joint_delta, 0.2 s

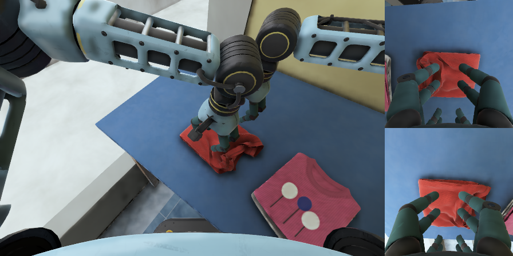R joints 111 46 -105 114 102 -80 -161, 437 -135 106, 6 7 -100, -68 -72 -10, 35, tips 19 -25 131, 19 25 131, -19 25 131, -19 -25 131. L joints 115 5 -101 104 -71 81 141, 347 -50 105, 6 7 -100, 68 72 9, 34, tips 19 26 131, 19 -25 131, -19 -25 131, -19 25 131. Torso joints 590. Base. Head 0 56. Camera 125 -1 478, 56 0 -83, 0 -100 0

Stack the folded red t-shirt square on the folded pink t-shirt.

R486416504411514478493501t500500500i500501501m500500500r500499501 L485563493510495489450500t500501500i500500500m500500500r500500500 B500500500
